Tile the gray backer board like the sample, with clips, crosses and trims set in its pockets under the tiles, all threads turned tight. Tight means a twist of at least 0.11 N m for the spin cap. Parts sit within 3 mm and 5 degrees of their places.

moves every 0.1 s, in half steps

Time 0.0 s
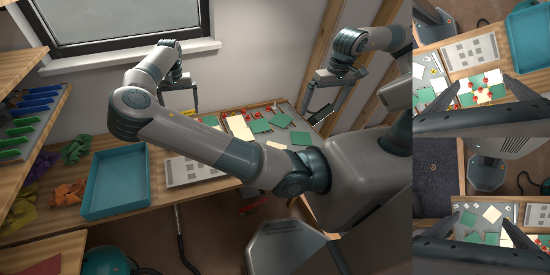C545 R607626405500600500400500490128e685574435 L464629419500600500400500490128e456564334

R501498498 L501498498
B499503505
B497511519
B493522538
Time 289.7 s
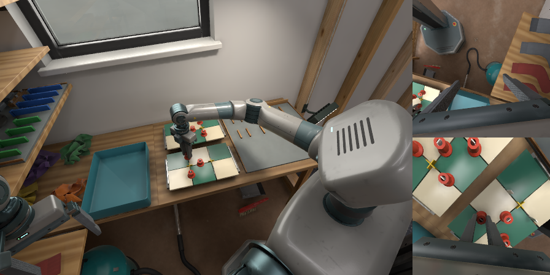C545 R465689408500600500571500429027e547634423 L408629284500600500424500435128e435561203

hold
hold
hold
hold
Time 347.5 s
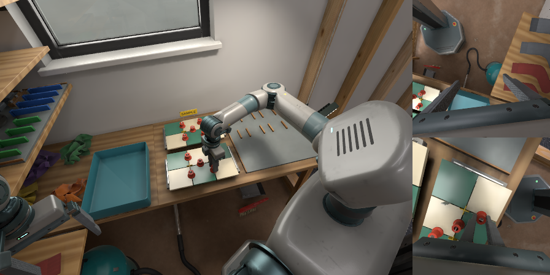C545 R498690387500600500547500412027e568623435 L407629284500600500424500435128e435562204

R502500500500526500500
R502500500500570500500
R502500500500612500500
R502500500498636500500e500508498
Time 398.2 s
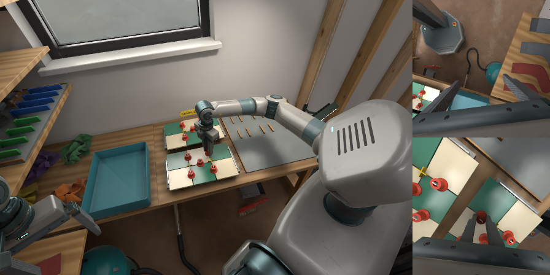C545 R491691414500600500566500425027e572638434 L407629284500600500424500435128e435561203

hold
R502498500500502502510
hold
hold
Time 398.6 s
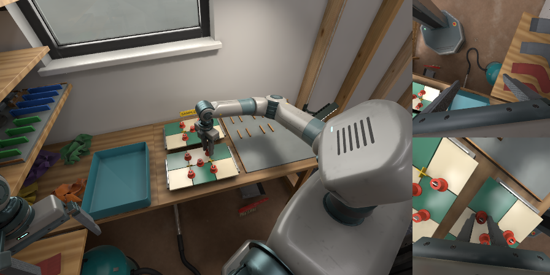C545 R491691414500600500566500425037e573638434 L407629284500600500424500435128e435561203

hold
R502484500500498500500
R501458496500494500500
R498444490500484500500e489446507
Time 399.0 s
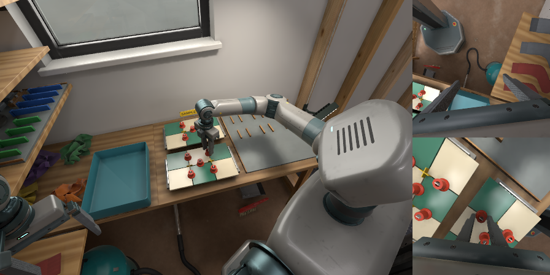C545 R491687413500600500567501426037e572637434 L407629284500600500424500435128e435561203

R494452483500472500500e485442506
R489470478500460500500
R485488473500454500500
R483494471500450500500
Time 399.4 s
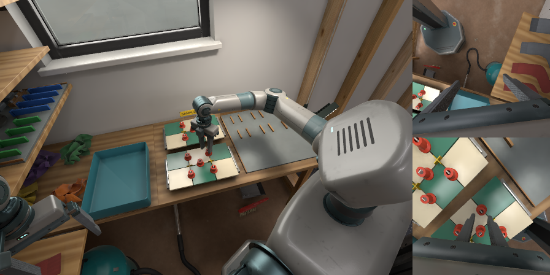C545 R489683410500600501581500441037e570629435 L407629284500600500424500435128e435562203

R485498471500450500500
R485500471500450500500
R485500471500450500500
R485500471500450500500
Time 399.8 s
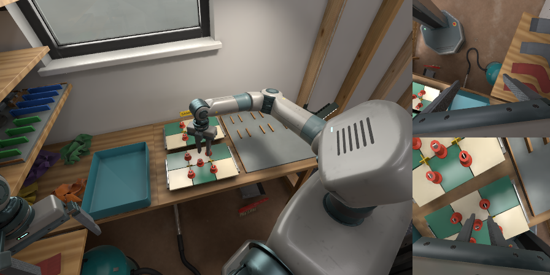C545 R487683406500600501593500463037e566629433 L407629284500600500424500435128e435562203

R485500471500450500500
R485500473500450500500
R485500473500450500500
R483498471498450500500
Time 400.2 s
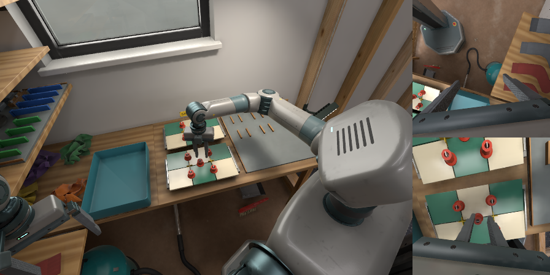C545 R483683401500600501600500494037e562629432 L407629284500600500424500435128e435562203

R483498471498450500500
R483498471500450500500
R485500471500450500500
R485500471500450502500
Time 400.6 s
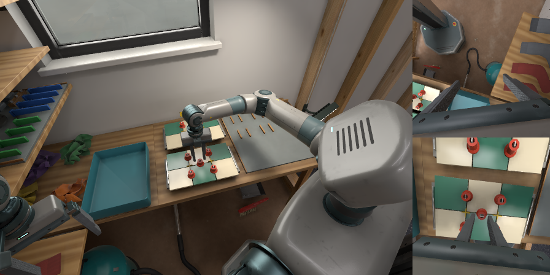C545 R480683396500600500598500522037e558628430 L407629284500600500424500435128e435562203

R485500471500450502500
R485500471500450502500
R485498473500450500500
R485500473500450500500
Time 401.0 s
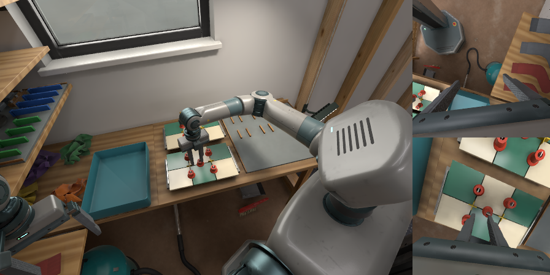C545 R478683392500600500588500548037e554628428 L407629284500600500424500435128e435561204

R483500471500450500500
R485500471500450500500
R485498471500450500500
R485498471500450500500
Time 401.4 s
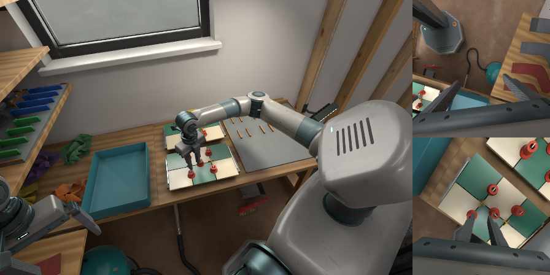C545 R475684388500600500573500568037e550627426 L407629284500600500424500435128e435561204

R485500471500450500500
R485500473500450500500
R485500473500452500500
R489498478500460500500
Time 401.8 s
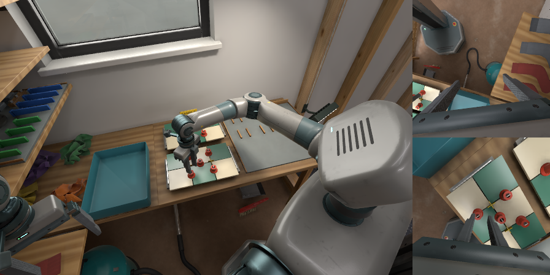C545 R472684383500600500549499587037e546627424 L407629284500600500424500435128e435561204

R492498481500468500500
R495498489498480500500
R498498492499488502500
hold
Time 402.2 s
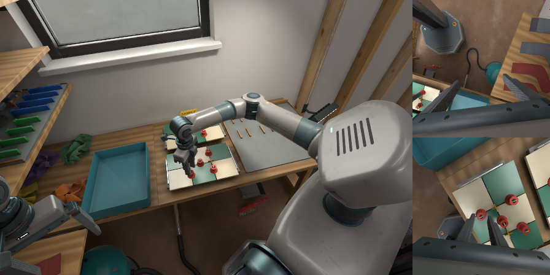C545 R471684381500600500538500592037e544626422 L407629284500600500424500435128e435561204

hold
R502498500500500500500
hold
hold
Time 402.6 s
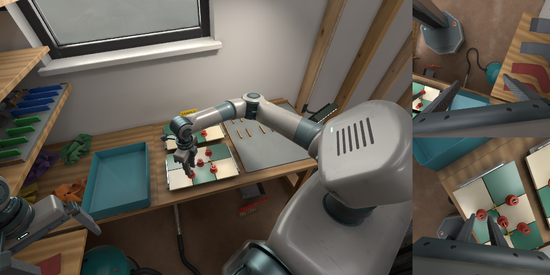C545 R470684380500600500538500593037e544627422 L407629284500600500424500435128e435561204

R502514501
R504528501
R504538501
R504536501
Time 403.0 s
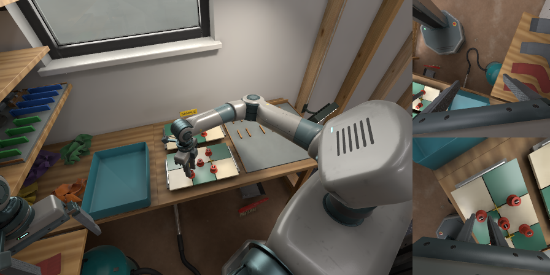C545 R471688381500600500538500593037e544629422 L407629284500600500424500435128e435561204

R502524500
R502512500
hold
R502500500500500500486
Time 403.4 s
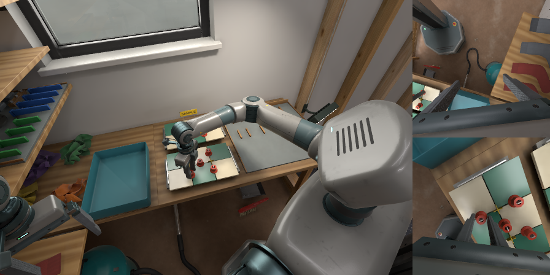C545 R471691381500600500538500592037e544630422 L407629284500600500424500435128e435561204

hold
hold
hold
R502498500500508500500
R502498500500542500495
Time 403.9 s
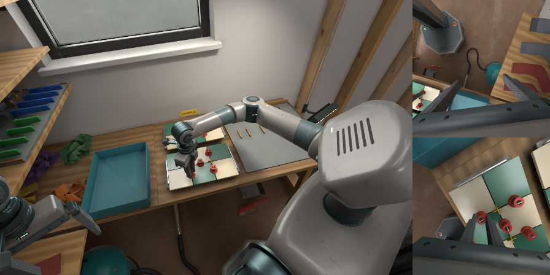C545 R471691381500600500538500592026e544631422 L408629284500600500424500435128e435561204

R502498500500584500500
R502498500500620500500
R504498499500636500500
R504498499500640500500
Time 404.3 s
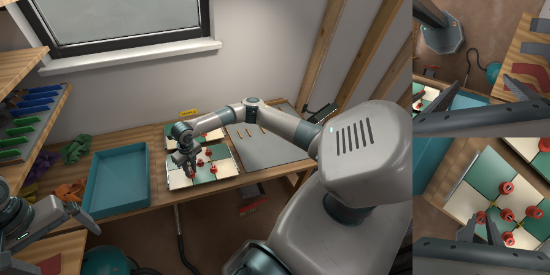C545 R470691381500600500574500568027e544632422 L407629284500600500424500435128e435561204

R502498500500640500500
R502498501500640500500
R502498501500640500500
R502500500502640500500
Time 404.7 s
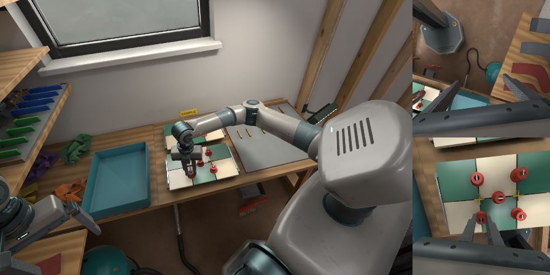C545 R471691381500600500599500488027e544635421 L408629284500600500424500435128e435561204

R502500500502634500500
R502500500500598500500
hold
hold
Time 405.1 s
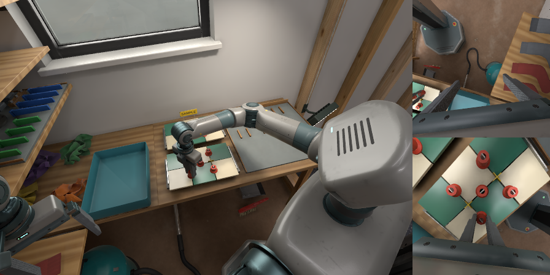C545 R471691381500600500576500435027e544638420 L407629284500600500424500435128e435561204

R502498500500508500500
hold
hold
hold
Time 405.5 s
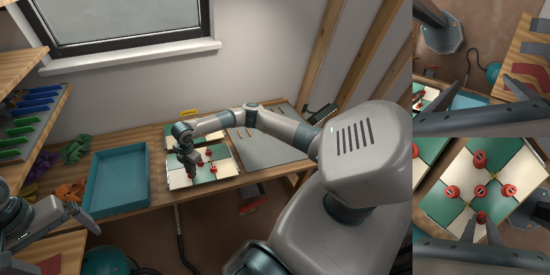C545 R471691381500600500574500433027e544638420 L407629284500600500424500435128e435561204

R502498500500502500510
hold
hold
hold
R504486499
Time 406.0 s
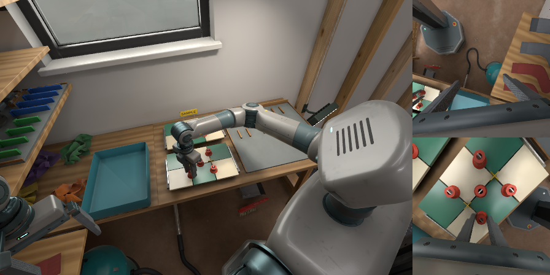C545 R470691381500600500574500432037e544638420 L407629284500600500424500435128e435561204

R504464499e495470503
R504432499e494432510
R503404497e495394514
R509382494e496376511
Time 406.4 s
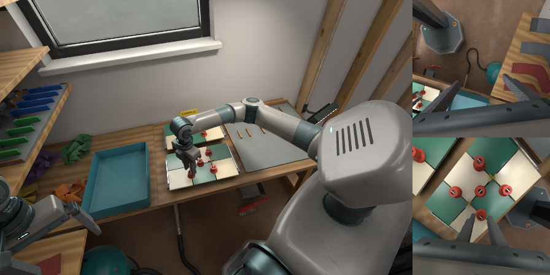C545 R471682381500600500574500432037e543629422 L407629284500600500424500435128e435562204

R517374486e502362508 Le497498505
R526376478500500500540e507364504
R532390472500500500540e512368499
R530406472500500500529e511392495
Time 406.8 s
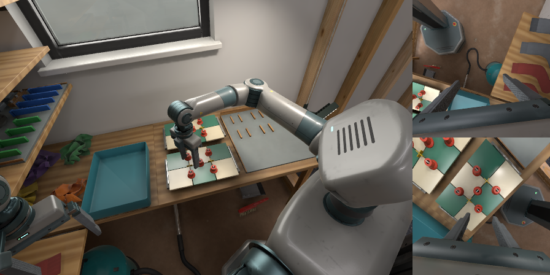C545 R473663378500600500574500432077e544607423 L407629284500600500424500435128e435561204

R525428476e513406493
R519452483e511432493
Re507454494
R507488496
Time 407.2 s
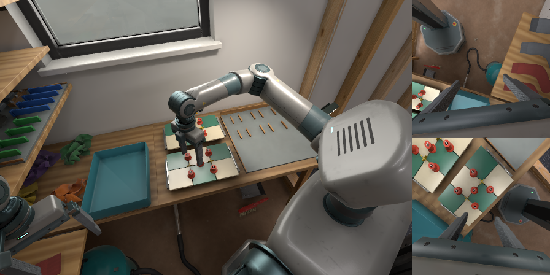C545 R477654375500600501574500432080e546594422 L408629284500600500424500435128e435561204

hold
hold
hold
hold
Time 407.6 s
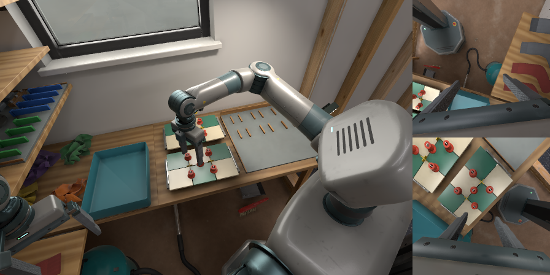C545 R477653375500600500574500432080e547593422 L407629284500600500424500435128e435561204

hold
hold
hold
hold
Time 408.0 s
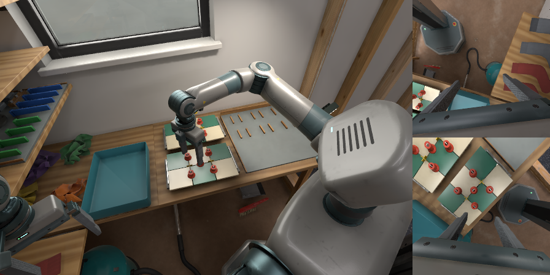C545 R477653375500600500574500432080e547593422 L407629284500600500424500435128e435561204

hold
hold
hold
hold
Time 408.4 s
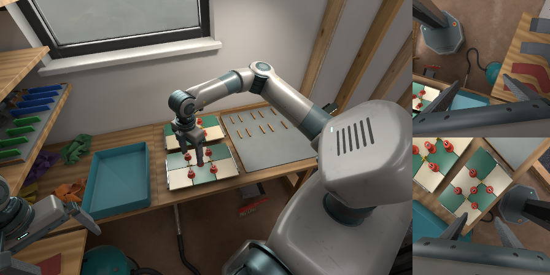C545 R477653375500600500574500432080e547593422 L407629284500600500424500435128e435561204

done
